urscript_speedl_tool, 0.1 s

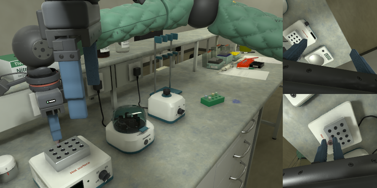R -216 284 445, 1 100 0, -50 0 86, 15. L -83 116 293, 0 100 0, 6 0 -100, 110. Camera 465, -1 39 92, 100 3 0

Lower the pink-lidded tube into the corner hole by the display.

speedl(in_tool([0.011, -0.004, 0.008, 0.00, 0.00, 0.00]), a=5) # right
rq_move(229) # right
speedl(in_tool([-0.001, 0.002, 0.000, 0.00, 0.00, 0.00]), a=5) # left
rq_move(0) # left
